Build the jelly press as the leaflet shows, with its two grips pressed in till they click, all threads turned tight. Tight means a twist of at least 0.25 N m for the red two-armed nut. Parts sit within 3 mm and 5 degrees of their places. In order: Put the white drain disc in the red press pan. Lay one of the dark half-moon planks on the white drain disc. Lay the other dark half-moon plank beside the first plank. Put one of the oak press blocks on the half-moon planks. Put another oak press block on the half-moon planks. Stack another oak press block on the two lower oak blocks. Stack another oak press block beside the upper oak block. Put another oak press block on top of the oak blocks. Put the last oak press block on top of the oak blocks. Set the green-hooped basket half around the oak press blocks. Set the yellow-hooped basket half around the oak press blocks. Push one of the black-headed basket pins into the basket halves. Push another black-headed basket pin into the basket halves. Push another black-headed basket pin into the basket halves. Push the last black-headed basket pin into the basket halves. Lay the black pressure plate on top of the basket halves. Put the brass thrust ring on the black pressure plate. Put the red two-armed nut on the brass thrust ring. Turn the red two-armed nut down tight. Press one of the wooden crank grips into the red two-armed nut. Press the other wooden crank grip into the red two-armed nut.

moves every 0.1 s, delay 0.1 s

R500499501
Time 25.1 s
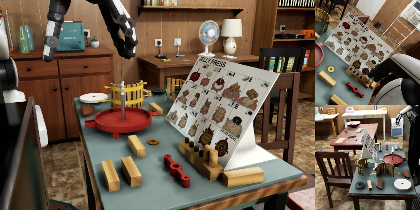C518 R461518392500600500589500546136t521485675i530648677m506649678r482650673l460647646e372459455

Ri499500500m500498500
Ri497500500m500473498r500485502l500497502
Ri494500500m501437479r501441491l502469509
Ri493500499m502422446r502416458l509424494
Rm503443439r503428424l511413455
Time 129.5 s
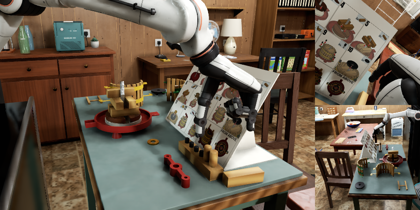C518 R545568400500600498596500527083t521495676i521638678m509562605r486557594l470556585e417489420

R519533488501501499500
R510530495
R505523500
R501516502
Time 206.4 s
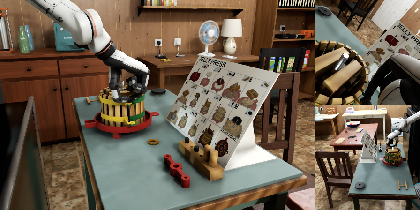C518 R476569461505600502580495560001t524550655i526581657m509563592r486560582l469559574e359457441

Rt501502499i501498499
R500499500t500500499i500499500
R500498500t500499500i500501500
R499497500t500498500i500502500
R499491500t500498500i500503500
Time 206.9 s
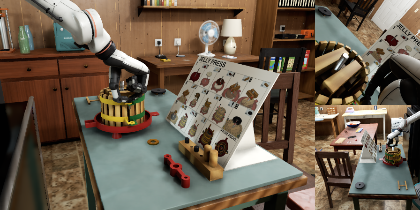C518 R476569461505600502580495560002t524549655i526582657m509563592r486560582l469559574e359457441

R501486499t500497500i499503500
R508488494500499500500t500494500i499507500m500499505r500498503l501498503
R517496486500497501500t500495500m500500508r500496505l501497504
R527506479501496501500t500497500m500499510r500496506l500499503
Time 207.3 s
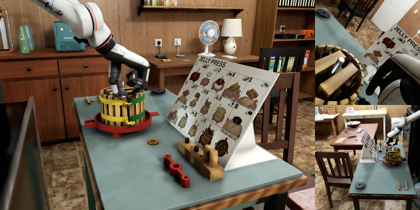C518 R477564460505600502579495561007t524546655i525586657m509563593r486560582l469558575e358457441

R535514474501495500500m500500508r500499507l500499502
R538519471500495500500m500500503r500501505l500500502
R538520470500495499500m500500503r500501505l500500502
R539519470500495499500l501500502
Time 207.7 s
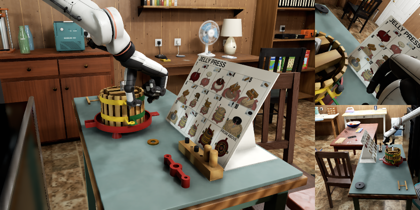C518 R491570450503600503575496566012t524543655i525590657m509562603r486557590l469556579e376461438

R539519470500495499500r500500502l501500502
R538519471500496499500l500500502
R538519471500496499500l500500503
R537517472500495499500
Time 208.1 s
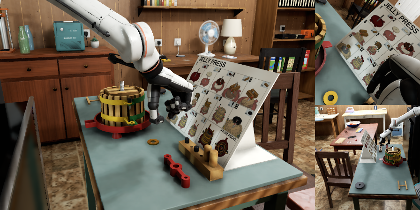C518 R508579437503600503569496572012t524543655i525590657m509562605r486557593l470556581e397471430

R535516473499495498500
R529514477499496498500l501499501
R522511482500498499500
R516507488500499499500
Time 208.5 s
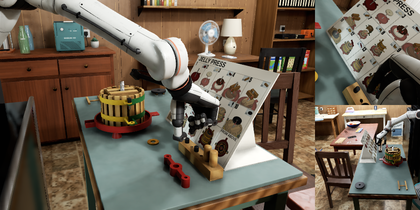C518 R524586426502600503564496577012t524543655i525590657m509562605r486557593l470556584e413485423

R510504493500499498500
R504500497
hold
hold
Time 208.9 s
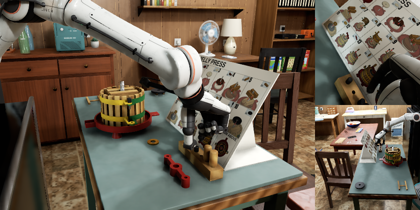C518 R529589422503600504562495578012t524543655i525590657m509562605r486557594l470555584e418491420

hold
hold
R499499500
R499502500
R499509501
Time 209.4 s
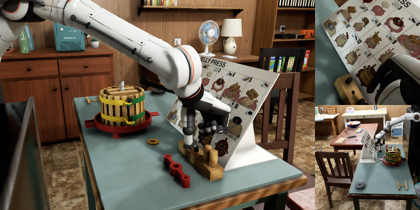C518 R529589422504600504562495578012t524543655i525590657m509562605r486557594l470555584e418491420

R499513501
R499513501
R498508500
R498503500
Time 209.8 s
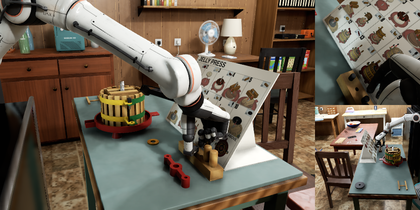C518 R529595422503600504562495578012t524543655i525590657m509562605r486557594l470555584e419492420

R499499500499500500500
hold
hold
R499498500
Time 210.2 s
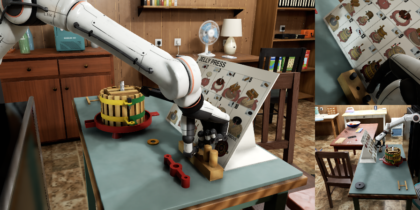C518 R529595422503600503562496578012t524543655i525590657m509562605r486557594l470555584e419493420

R499497500
hold
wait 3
R498498501
hold
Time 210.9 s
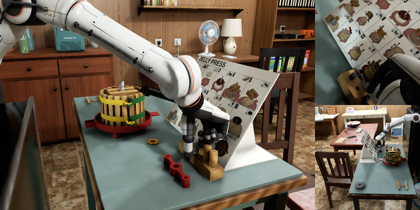C518 R529595422503600503562496578012t524543655i525590657m509562605r486557594l470555584e419493420

R498498501
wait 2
Rt500503500i500497499
Rt500505500i500494500
hold
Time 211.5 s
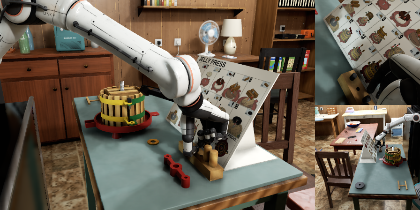C518 R529595422503600503562496578010t524544655i525589657m509562605r486557594l470555584e419492420

Rt500503500i500495500
Rt500502500i501494500
Rt500502500i501494500
Rt500503500i501494500
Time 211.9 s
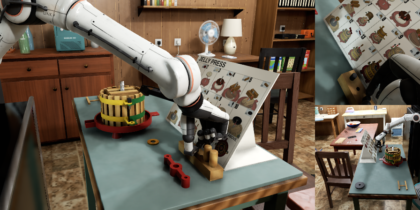C518 R529595422503600503562496578002t524548655i526582657m509562605r486557594l470555584e419492420

Rt500499500i500499499
Rt500502499i500498498m500500498r500501498l500501499
Rt501503498i501497497m500500495r500500496l501500496
Rt501505498i501496498r500500496l501501496
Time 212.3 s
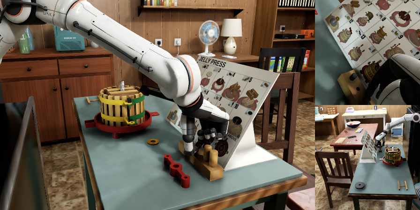C518 R529595422503600503562496578001t524548655i526580657m509562604r486557593l470556584e419492420

Rm500500495r500500496l501501496
Rm500500496r500500496l501501496
Rm500500496r500500496l500501497
Rm500500496r499501496l500501497
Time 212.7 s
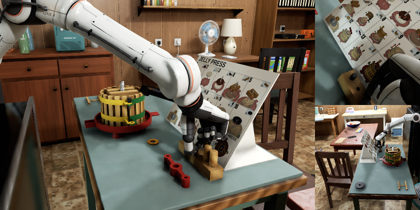C518 R529595422503600503562496578000t524549654i526580656m509562597r486557587l470557578e419492420

R499497500m500500496r499501496l500501497
R499491500
R498484501m500501497r500502498l500501498
R497475501
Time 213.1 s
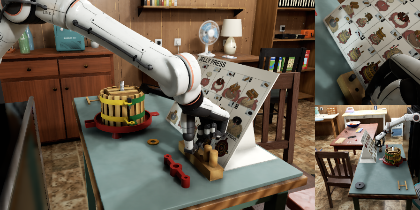C518 R529592422503600503562496578000t524549654i526580656m509562593r486558583l470558575e418492420

R494470504500499500500
R483471512r499501499
R469478520
R461484526
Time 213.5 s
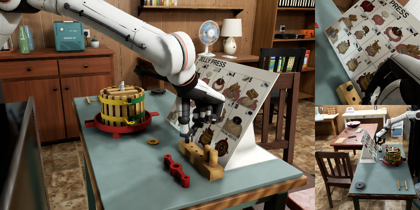C518 R524581425504600503562495579001t524549654i526580656m509563591r486560582l469559574e413485422

R458488528
R457491528
R456490528
R457490528
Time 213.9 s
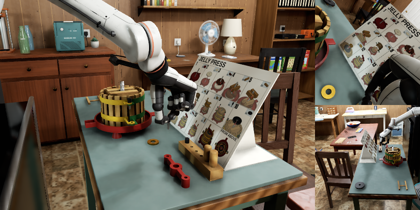C518 R506576437505600503562495578001t524549654i526580656m509563591r485560582l469559574e398471429

R458491528
R458491528
R461491526501499501500
R467493522
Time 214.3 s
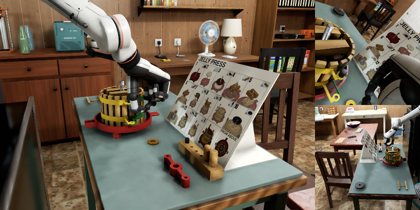C518 R488572449505600503562495578001t524549654i526580656m509563591r485560582l469559574e381462436

R473496517
R484503510
R493508504
R498507501
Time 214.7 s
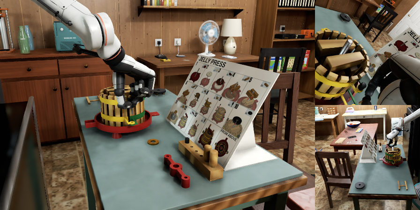C518 R478572455504600503561495579001t524549654i526580656m509563591r485560582l469559574e370459439

hold
R500500500
hold
hold
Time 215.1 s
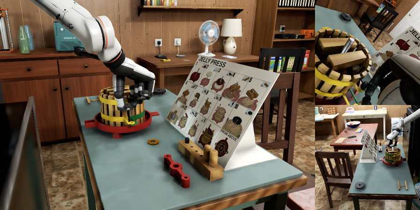C518 R478574455504600503561495579001t524549654i526580656m509563591r485560582l469559574e371459439

hold
hold
R500499500
hold
R500500500
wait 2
R499500499
R499502499499500500500
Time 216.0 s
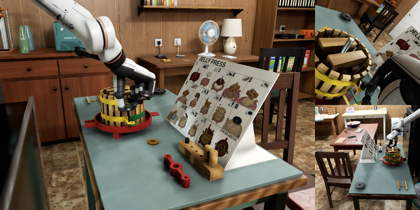C518 R478574455504600503561495579001t524549654i526580656m509563591r485560582l469559574e372459439

R499504499
R500505500499500501500
R500505499
R499505499499500500500
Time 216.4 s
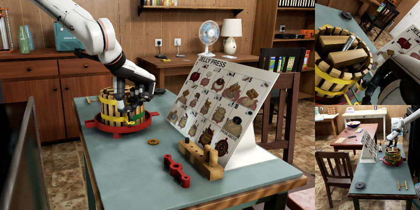C518 R478575455503600502561496579001t524549654i526580656m509563591r485560582l469559574e373460438

R499505499
R499505500
R499504500
R500504500
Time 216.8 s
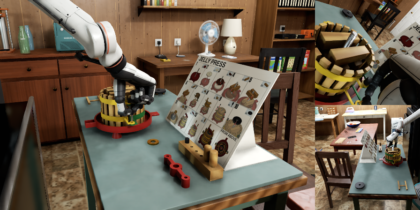C518 R478578455503600501561497579001t524549654i526580656m509563591r485560582l469559574e374460438

R500503500
R500503500
R500503500
R500504500
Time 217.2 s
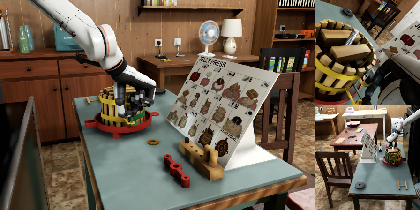C518 R479580455503600501561497579001t524549654i526580656m509563591r485560582l469559574e375460438

R500504500
R499505500
R499505500
R499505501
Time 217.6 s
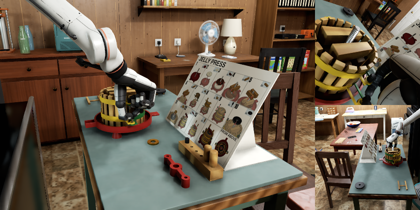C518 R479582455503600501561497579001t524549654i526580656m509563591r485560582l469559574e376461438

R499504501
R499504501
R500503500
hold
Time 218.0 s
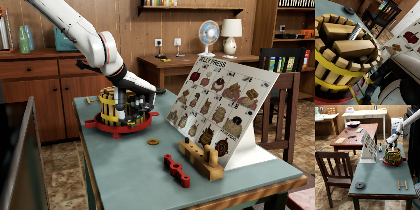C518 R479584455503600501561497579001t524549654i526580656m509563591r485560582l469559574e377461438

hold
R499499500
hold
Rt501502499i500498499
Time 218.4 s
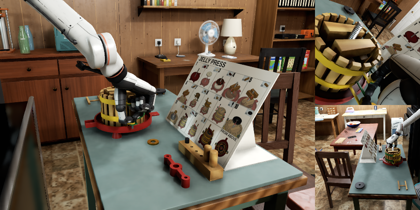C518 R479585455503600501561497579001t524549654i526580657m509563591r485560582l469559574e378461438

Rt500499500i500499500
R499498500i500501500
Rt500498500i500502500
R499494500t500498500i500503500
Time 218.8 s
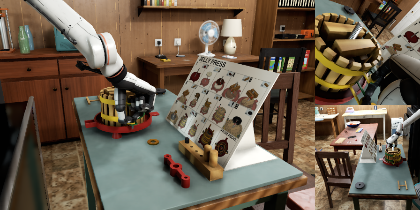C518 R479584455503600501561497579002t524548654i526581657m509563591r485560582l469559574e377461438

R500487500t500497500i500503500
R506484497499499499500t500494500i499508500m500499505r500498503l500499502
R515489493498497498500t500496500m500500508r501496505
R528497488498495496500m500499510r500498509l501496505
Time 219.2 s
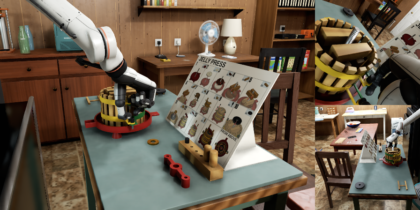C518 R480580455504600501561497579008t524545654i526585657m509562592r485559582l469558574e376460438

R539505483497494494500i499502500m499500508r500500507l502497505
R545509480497493494500m499500506r500501505l501498505
R547511479497493493500r500500503
R546511480497493492500m500500502r500500503l500500503
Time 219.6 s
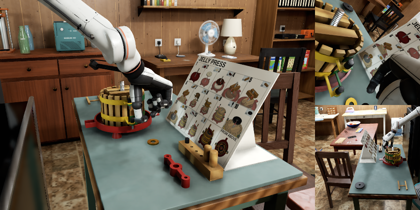C518 R496581448510599497553497585013t524542654i525591657m509562603r486557591l470555580e388465435

R544510480497493492500
R539509482497494492500l501500502
R533507485497495493500l500501502
R525505489498497494500
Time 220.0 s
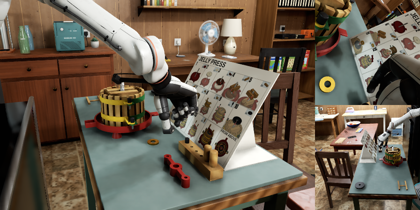C518 R515586439520598495543496590013t524542654i524591657m509561605r486557594l470555583e403475430

R516503493498498496500
R509501496
Rl501500500
R499499500500500499500
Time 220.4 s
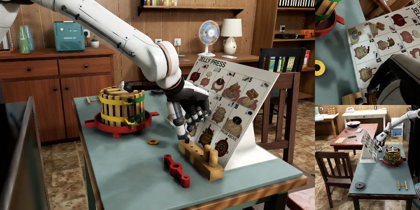C518 R524588436525597493540496592013t524542654i524591657m509561605r486557594l469556585e409480429

hold
hold
R499506500
R499513500500500499500
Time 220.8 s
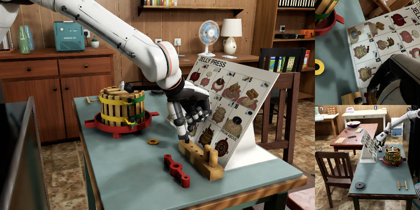C518 R524588436526596493540496592013t524542654i524591657m509561605r486557594l470556585e409480429

R499515500
R499510500
R499505500
hold
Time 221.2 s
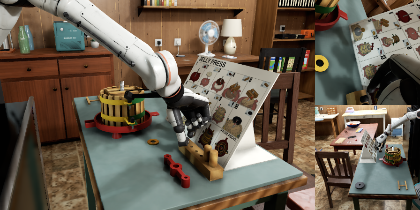C518 R524594436526596493539496592013t524542654i524591657m509561605r486557594l470556585e411481428

hold
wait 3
R498498500
hold
hold
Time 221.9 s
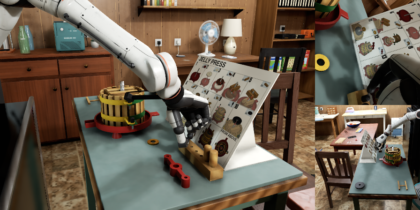C518 R524594436526596493539496592013t524542654i524591657m509561605r486557594l470556585e411481428

hold
Rt500503500i500497499
Rt500505500i501495499
Ri501495500
Ri501495500
Rt500502500i500495500
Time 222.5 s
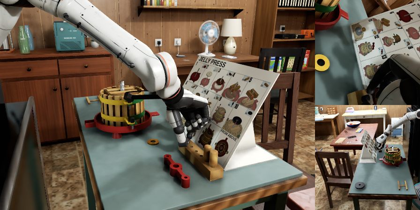C518 R524594436526596493540496592007t524546654i525588656m509561605r486557594l470556585e411481428

Ri500495500
Rt500502500i500495500
Rt500503500i501495500
Rt500504500i501495500
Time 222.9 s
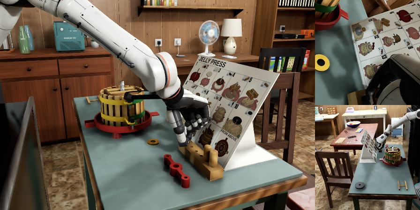C518 R524594436526596493540496592002t524548654i526582657m509561605r486557594l470556585e411481428

Rt500500499i500499499r500500499
Rt500502498i500497497m500500497r500500496l500500497
Rm500500495l501500496
Rt501504499i501496499r500500496
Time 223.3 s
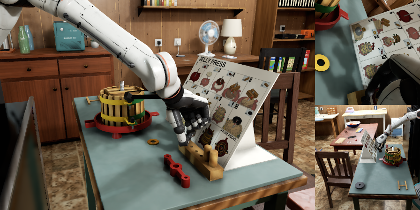C518 R524594436526596493540496592001t524549654i526581657m509562605r486557593l470556584e411481428

Rm500500495r500500496l501501496
Rm500500496r500500496
Rm500500496r500501496l500501497
Rm500500496r500501496l500501497
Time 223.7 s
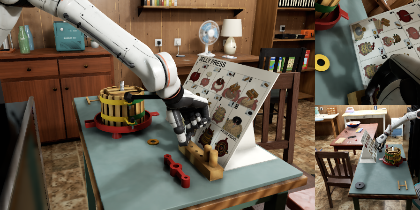C518 R524594436526596493540496592000t524549654i526580657m509562598r486557588l470557579e411481428

R499497501m500500496r500501496l500501497
R499491501
R498482501m500501497r499502498l500501498
R495473504500501500500
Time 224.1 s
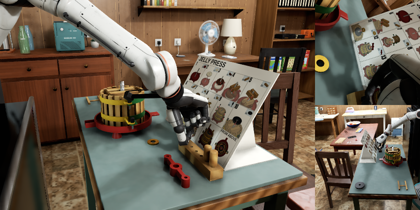C518 R524593436526596493540496592000t525549654i526580657m509562593r486558583l470558575e410481428

R490467510500503500500
R482463519500505500500
R475462527500508500500
R472462531500509501500
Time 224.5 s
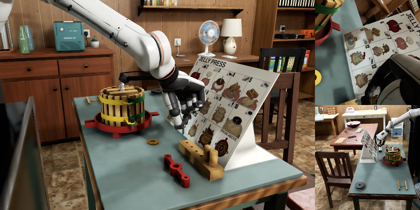C518 R520580440526596492544495590001t525549654i526580657m509563591r485559582l469559574e402473432

R471463532500509501500
R469465533500510501500
R467467534500510500500
R467469536500510500500
